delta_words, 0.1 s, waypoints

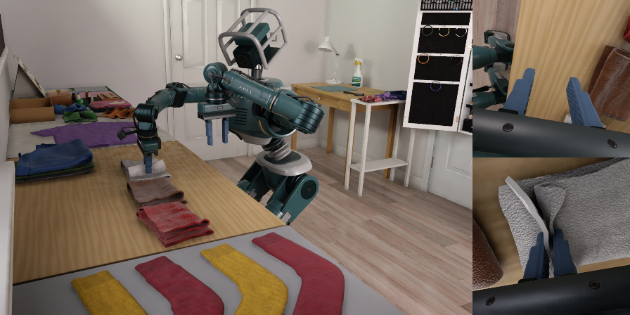R -307 500 1436, -5 99 14, -41 -15 90, 7. L -55 357 1305, 2 100 -1, -88 1 -48, 41. Base. Camera 1337, 0 30 95, 100 -1 0

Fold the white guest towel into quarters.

R right 2 down 3 near 2 tipaway 0 close 2 L right 0 B500501500
